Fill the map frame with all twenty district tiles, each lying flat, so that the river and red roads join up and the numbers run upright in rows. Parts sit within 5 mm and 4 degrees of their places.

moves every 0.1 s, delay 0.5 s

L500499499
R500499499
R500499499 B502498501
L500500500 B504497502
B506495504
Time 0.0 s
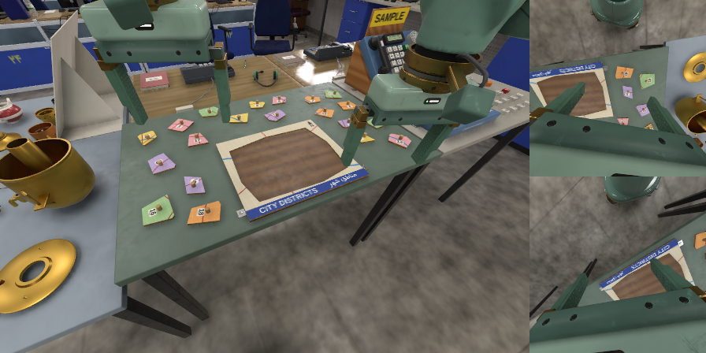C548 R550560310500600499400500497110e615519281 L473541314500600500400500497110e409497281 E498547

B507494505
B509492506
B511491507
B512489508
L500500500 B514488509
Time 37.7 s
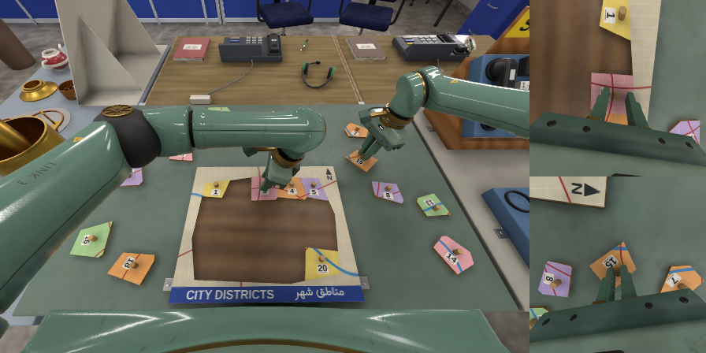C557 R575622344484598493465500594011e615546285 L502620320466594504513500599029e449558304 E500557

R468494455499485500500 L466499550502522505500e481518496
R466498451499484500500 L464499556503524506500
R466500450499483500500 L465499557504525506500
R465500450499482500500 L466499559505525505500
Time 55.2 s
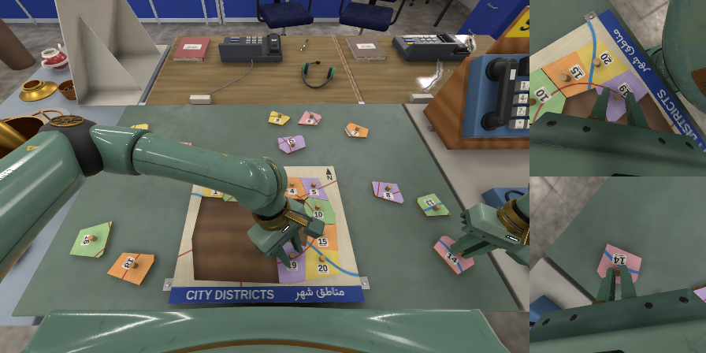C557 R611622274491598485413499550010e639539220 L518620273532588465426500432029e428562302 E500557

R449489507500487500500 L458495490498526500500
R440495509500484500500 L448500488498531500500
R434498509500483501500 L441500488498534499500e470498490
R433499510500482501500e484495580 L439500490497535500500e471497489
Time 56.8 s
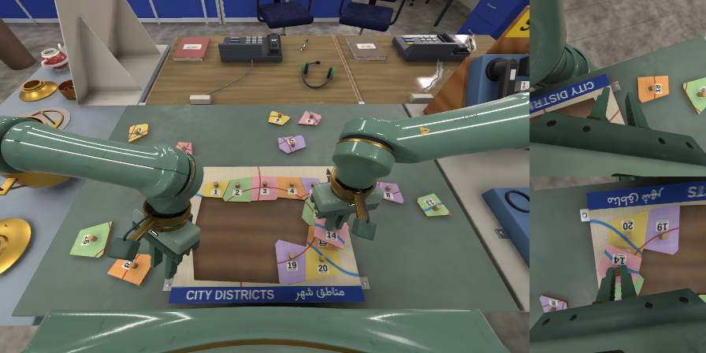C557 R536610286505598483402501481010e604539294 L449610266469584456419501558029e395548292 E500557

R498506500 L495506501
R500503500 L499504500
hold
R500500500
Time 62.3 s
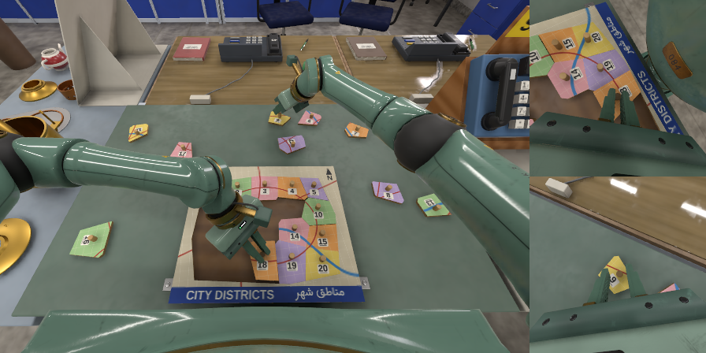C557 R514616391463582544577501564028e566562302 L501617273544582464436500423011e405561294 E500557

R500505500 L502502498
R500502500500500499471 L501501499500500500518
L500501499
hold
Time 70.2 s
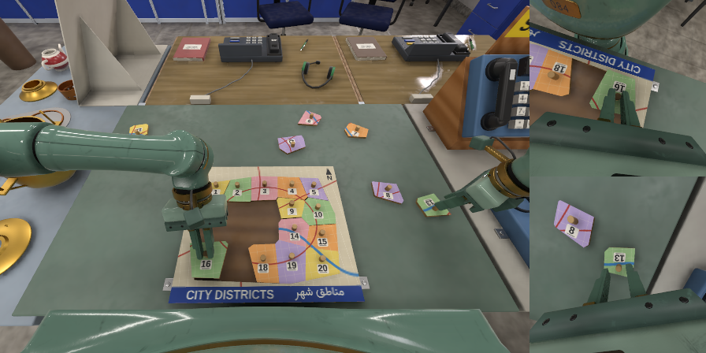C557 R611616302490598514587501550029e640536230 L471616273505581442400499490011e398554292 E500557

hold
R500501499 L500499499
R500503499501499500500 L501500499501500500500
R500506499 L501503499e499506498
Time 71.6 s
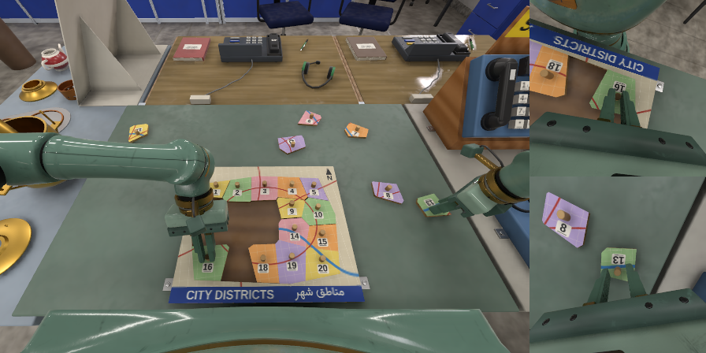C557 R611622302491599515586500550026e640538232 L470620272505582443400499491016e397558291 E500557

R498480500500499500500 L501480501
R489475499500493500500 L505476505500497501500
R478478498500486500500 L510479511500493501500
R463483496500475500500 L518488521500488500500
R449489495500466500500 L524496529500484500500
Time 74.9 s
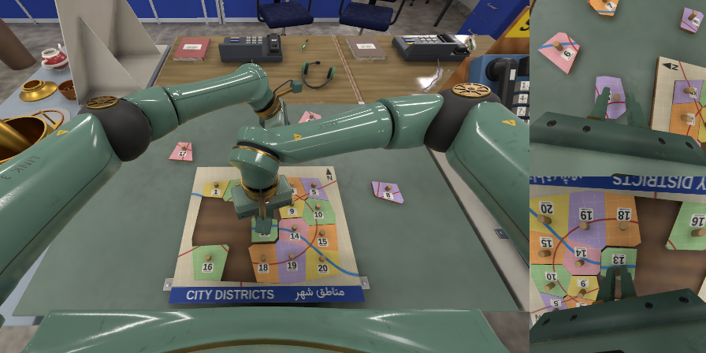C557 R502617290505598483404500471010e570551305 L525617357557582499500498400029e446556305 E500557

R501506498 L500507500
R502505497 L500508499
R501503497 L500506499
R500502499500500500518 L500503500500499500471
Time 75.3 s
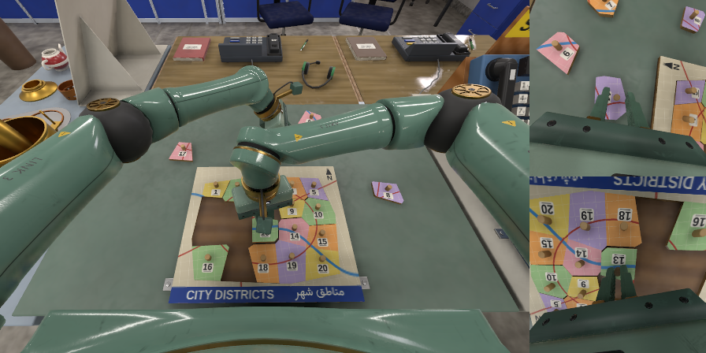C557 R502618290505598482404500471010e570552304 L525618357558582500500499400029e446557304 E500557

L500501500
hold
hold
R501498499 L500498499
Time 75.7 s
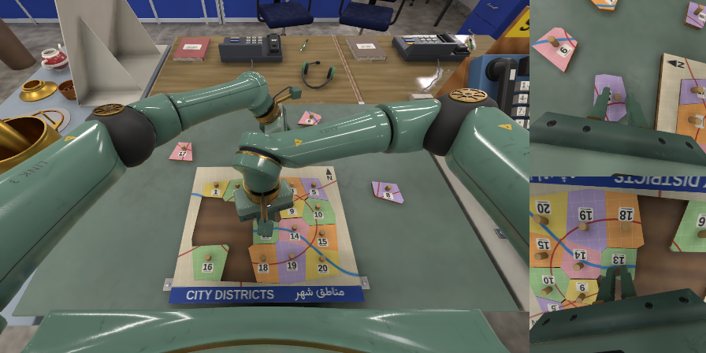C557 R502620289505598482404500471010e571553304 L525621357558582499500499400029e447558304 E500557

R501489499 L500490499
R502479500501501500500 L500480499
R509475502501505500500 L499475498501502500500
R518478505500510500500 L499477495500504500500
R533487509499518500500 L498483486500511500500
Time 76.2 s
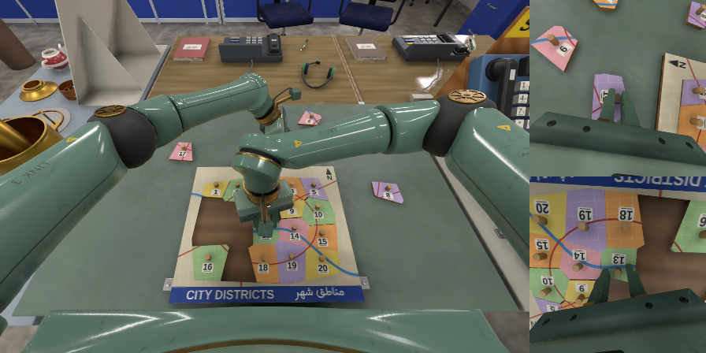C557 R502620289505598482404500471028e571553304 L526621357558582500501499400011e447559304 E500557

R546495513499525500500e555503484 L494490473499520500500
R555499516500529500500e564506476 L488496458499532501500
R560499518500531500500 L482498447499542501500
R562500519500533499500 L476500441499548501500e491502499
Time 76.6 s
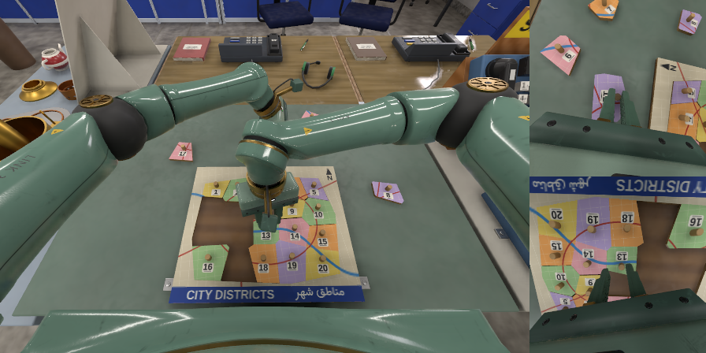C557 R506612290504598482402500478028e576548304 L525613356558582499499500400011e444554305 E500557

R563500520500533499500 L471500440499551500500e494500499
R563500521500533499500 L466500443499552501500
R563500522500533499500 L462500447498552501500
R562500522500532499500 L460500452498551501500
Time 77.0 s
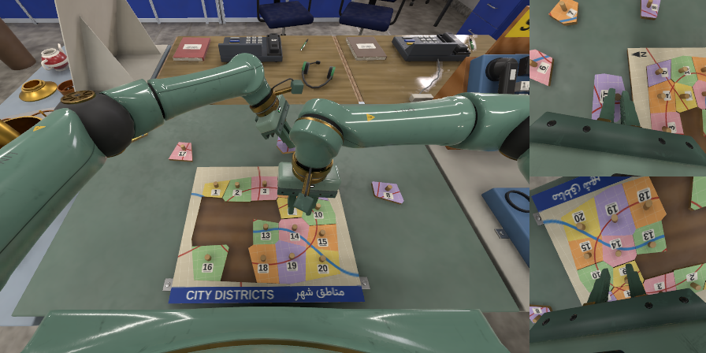C557 R524610295497598482401499512028e594549298 L522610344554582481466500406011e440554305 E500557

R561500522500532500500 L458500456499552501500
R555501519500529500500 L458499462499552501500
R548503517500524499500 L459499467499552502500
R538507514500519499500 L460500472499552502500
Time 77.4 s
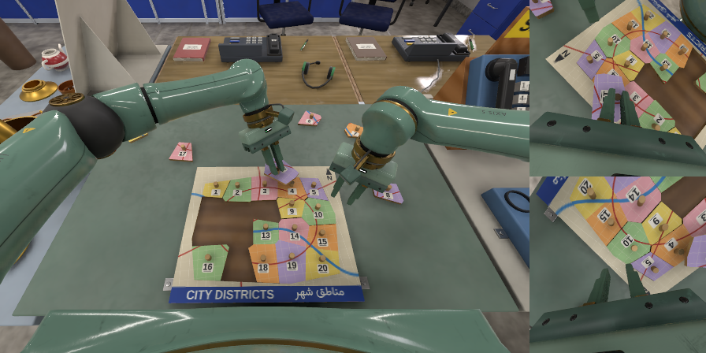C557 R554610305488598485421500561028e622548277 L507610318524582448409501459011e435554305 E500557

R528512510501514499500 L462500477499551501500
R516512505501508499500 L466499482499551501500
R508510502500504499500 L470499485499551501500e503482503
R502507501500501500500 L475499488499548501500e505478504
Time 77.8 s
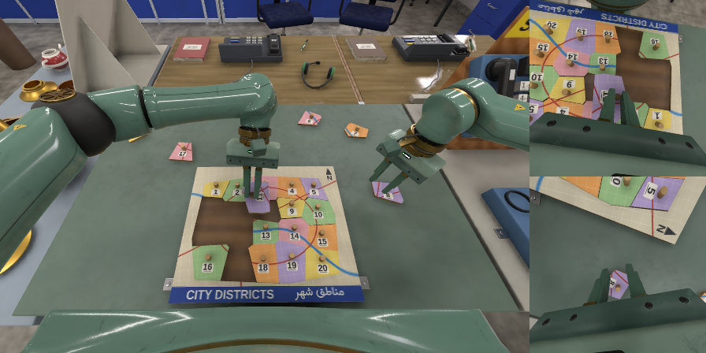C557 R575611313483598490450500586028e630546265 L492610304488583445402501522011e433553305 E500557

R500505500 L480500491499544501500e504487502
L486504493499536501500e504495501
L491508494499528500500e504501500
L495511496499519500500
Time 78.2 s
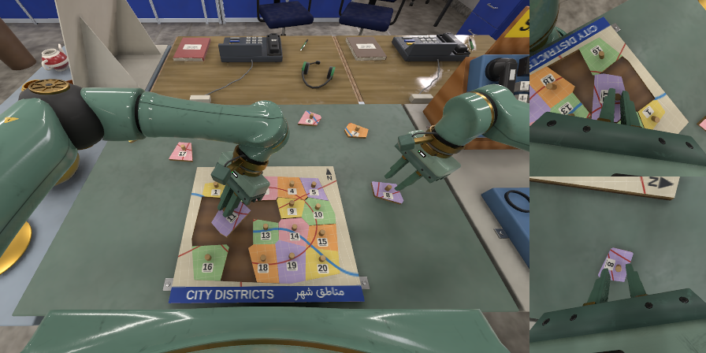C557 R585615316483598493466500594028e633546260 L478610295454583468442500582011e432550306 E500557

L498512498500512500500
L499509499
L500506499
L500503499
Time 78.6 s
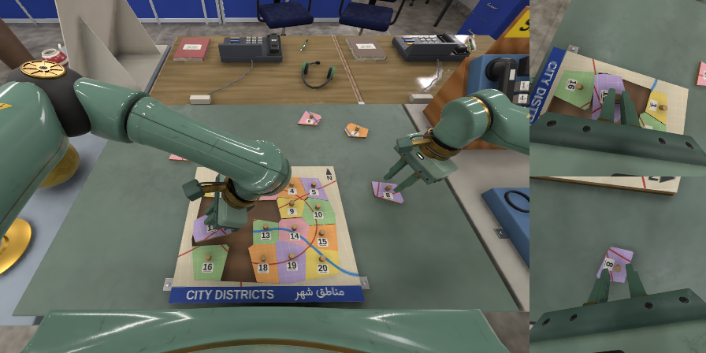C557 R585617316483598493466500594028e632547260 L470611292443582498497500600011e433544306 E500557

R500500500 L500502500
hold
hold
hold
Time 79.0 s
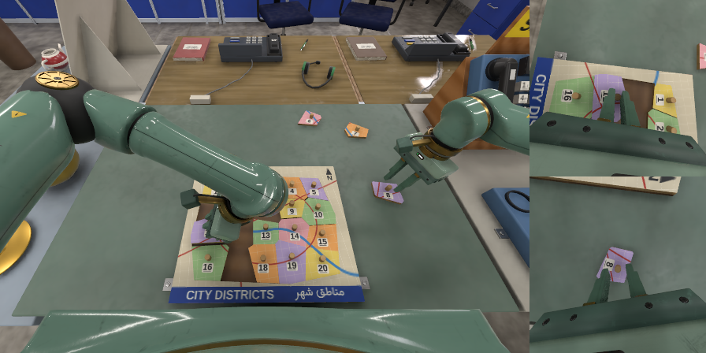C557 R585617316483598494466500594028e632547260 L469616291443582507512500599011e434548306 E500557

R500501499 L499499500
R500504500 L499501500
R501506500500500499500 L499504500
R500507500 L499507499
R500507500 L498506497
R500507499 L498505496
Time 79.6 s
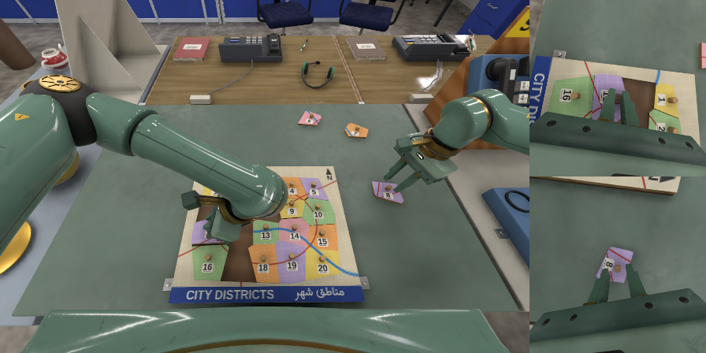C557 R585617316483598493466500594028e632547260 L469617291443582507512500599011e434548306 E500557

R500505499
R500504500500500500471 L499502499500500500518
hold
hold
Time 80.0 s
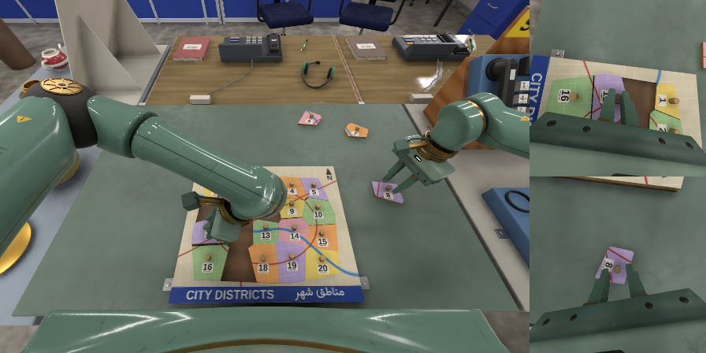C557 R585619316483598493466501594028e632548260 L469618291443582507512500599011e433550306 E500557

hold
R500497499 L500498499
R500488499 L500489499
R498479499 L499479501e498483503
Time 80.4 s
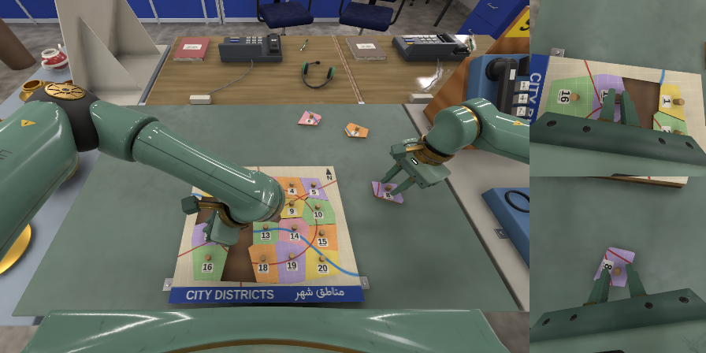C557 R585622317483598493466501594027e632549261 L468620291443582507512500599016e433551305 E500557

R491476498500499500500 L497476506500498500500e494481502
R481478497 L493479513500497500500
R467483495500498500500 L488487523500495500500
R455489492500498500500 L484496531500493500500
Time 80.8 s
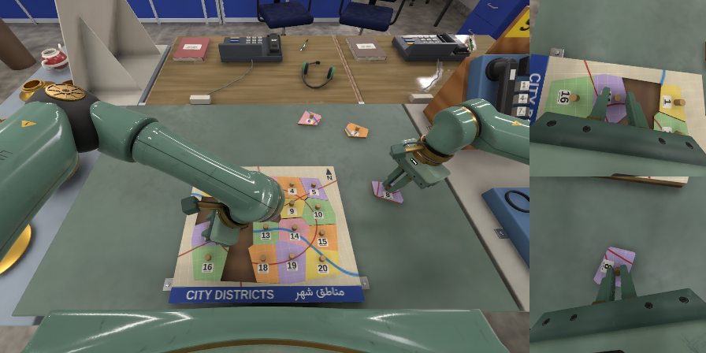C557 R585622316483598493466501594011e632549261 L468620291443582507512500599029e433551305 E500557

R445494490500497500500 L481500537499492501500
R442498490500496501500 L480500540500492501500e482497496
R440499489500496501500 L479500542500491500500
R439499488500497501500 L479499543501491500500
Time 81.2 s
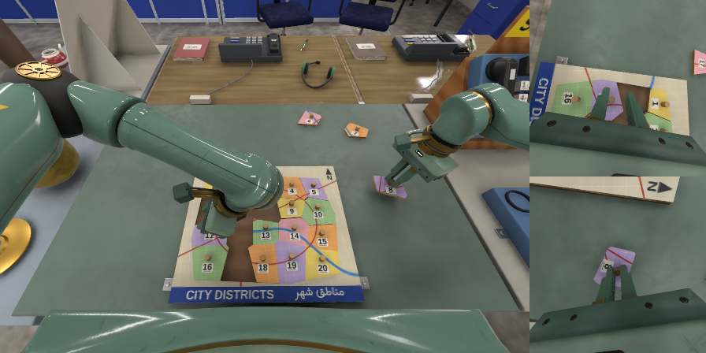C557 R581613316484598494465500594011e632546261 L467611293443582506510500600029e430544306 E500557

R440500489500497500500 L479500542501492500500
R440500489500496500500 L480500543501492500500
R440499489500496501500 L480500542500491500500
R440499489500497501500 L480499542501491500500e503510500
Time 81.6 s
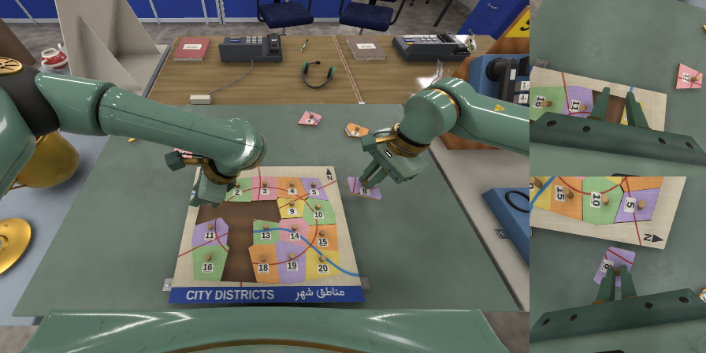C557 R558610312484598493460500592011e623550275 L458610310442582498497501600029e420542304 E500557

R444499489500497501500 L481499542501492500500e508512501
R450500491500497500500 L482500540501493500500e514512503
R459505492 L485504536501494501500e518513503
R467511494500498501500 L488509530501495500500e520515502
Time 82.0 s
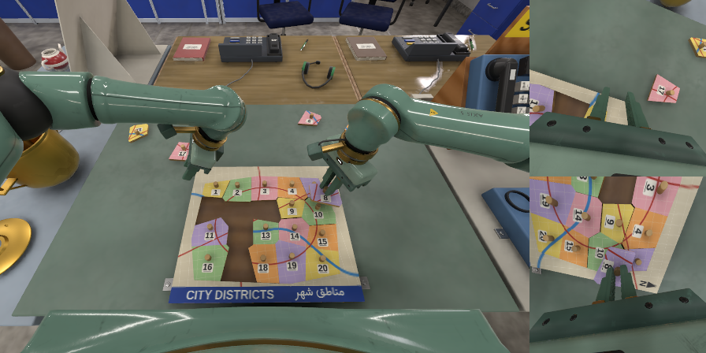C557 R533610307485599492456501590011e607554290 L450610328444582489484502599029e418544303 E500557

R478513496 L492512522501496500500e519515501
R487512498 L494511515502497500500
R495509498 L497509508
R499506499 L500506504
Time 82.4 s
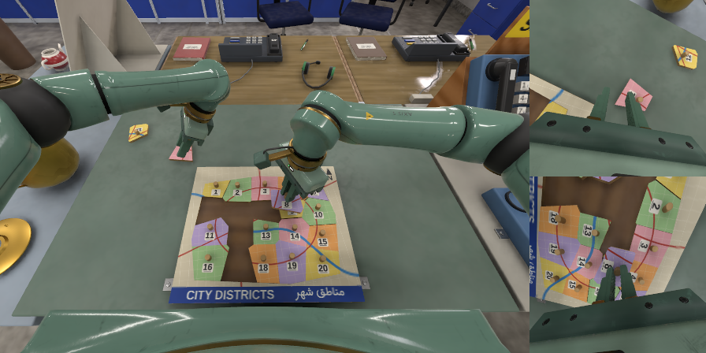C557 R510611303486599491452501588011e588557299 L442610345445582482471502596029e424549304 E500557

R500503499 L501504501
hold
R500500500
hold
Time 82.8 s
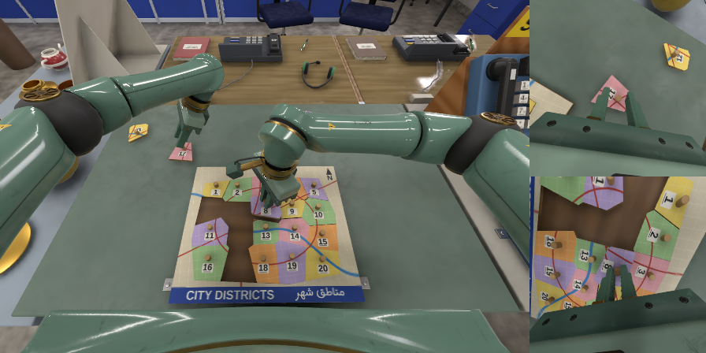C557 R502615302485598490451501587011e582560300 L438614352447582478465503594029e429553305 E500557

hold
hold
R501500499500499499500 L500501499500500501500
R502501499 L500503499
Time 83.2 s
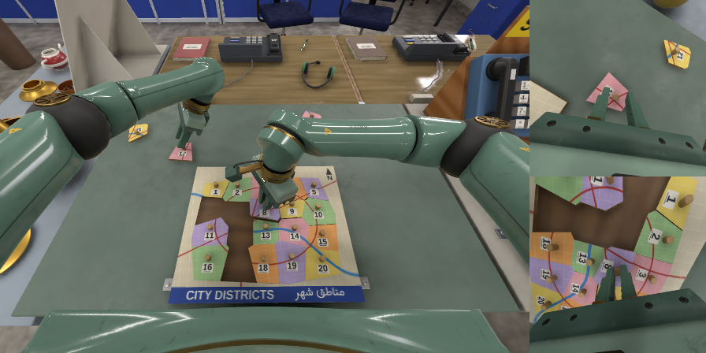C557 R501617302485598491451501587011e582561300 L438616354447582479466502594029e431554304 E500557

R501504499 L501506499
R501507499 L501507499
R501507500 L501507500
R501505501 L500506500
R501503500 L500504500
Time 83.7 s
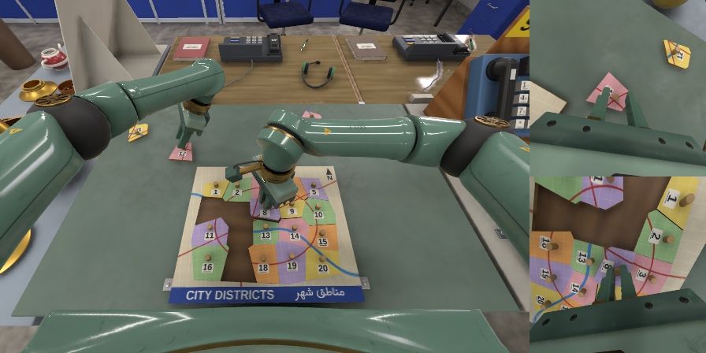C557 R502617302486599490450501587011e582561300 L438617353446581479466501594029e431555304 E500557

R500502499501500500518 L500503499500500500471
R500500499
R500500499500500500500
hold
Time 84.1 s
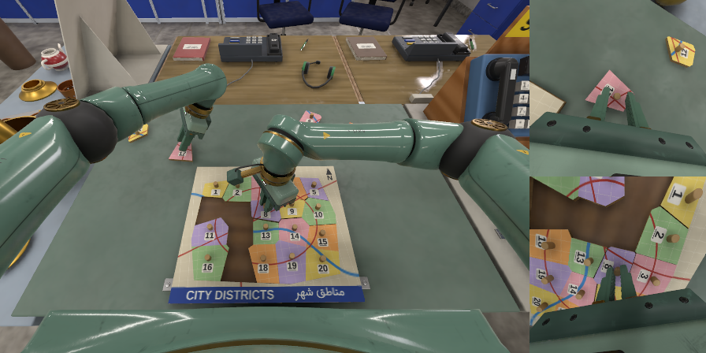C557 R502620302486599490450501587011e582562299 L438620353446581479466501594029e432556304 E500557

R500498500 L500498500
R500488500 L500489500
R501479501500501500500 L500479499
R503475507500505501500 L499475498
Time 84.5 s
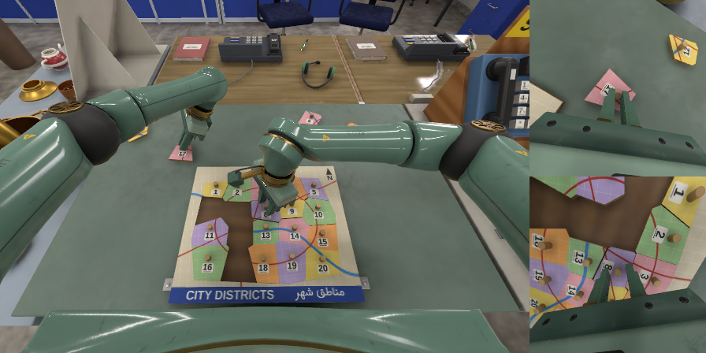C557 R502621302486599491450501587029e582563299 L438621353446581479466502594011e433557304 E500557

R506478515499510502500 L499478499
R510486528499518503500 L500484500
R514494539498525504500 L501490498
R517498548499530505500 L505495492
R520499553500532506500 L510499483500499500500
